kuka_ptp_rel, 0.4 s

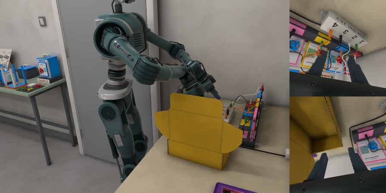R joints 68 52 -96 117 31 -81 101, 468 -256 183, 51 -26 -82, 43 90 -2, 49. L joints 60 0 -85 75 21 -88 83, 541 -39 173, 60 17 -78, -15 98 10, 49. Torso joints 500. Base. Camera 379 -1279 676, -17 91 -38, 99 16 -6

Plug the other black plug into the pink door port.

END
